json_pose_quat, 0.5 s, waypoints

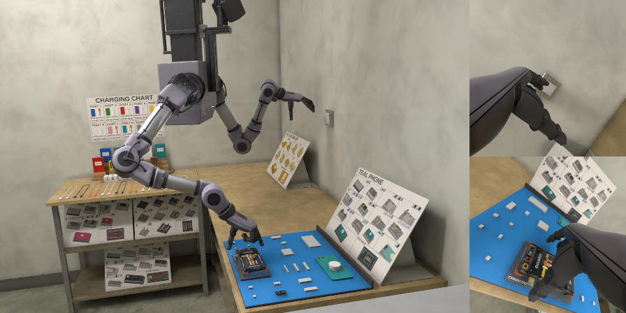R 280 -389 69, 0 0 -100, 97 24 0, 72, tips 16 -12 123, 26 105 125, 5 44 74, -11 40 66, -27 37 59. L 480 345 444, 35 24 -91, -93 1 -35, 96, tips 15 12 123, 26 -105 124, 5 -106 125, -16 -106 122, -40 -102 103. Base. Camera 474 -1578 665, -18 96 -22, 98 17 -5
{"right": {"position": [0.280, -0.389, 0.069], "rotation": [0.000, 0.617, 0.787, 0.000], "gripper": 0.072, "thumb": [0.016, -0.012, 0.123], "index": [0.026, 0.105, 0.125], "middle": [0.005, 0.044, 0.074], "ring": [-0.011, 0.040, 0.066], "little": [-0.027, 0.037, 0.059]}, "left": {"position": [0.480, 0.345, 0.444], "rotation": [0.212, -0.701, 0.679, -0.042], "gripper": 0.096, "thumb": [0.015, 0.012, 0.123], "index": [0.026, -0.105, 0.124], "middle": [0.005, -0.106, 0.125], "ring": [-0.016, -0.106, 0.122], "little": [-0.040, -0.102, 0.103]}, "base": [0.000, 0.000, 0.000]}

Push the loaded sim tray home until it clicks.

{"right": {"position": [0.280, -0.389, 0.041], "ring": [-0.012, 0.040, 0.065]}, "left": {"rotation": [0.213, -0.702, 0.678, -0.045]}, "base": [0.000, 0.000, 0.001]}
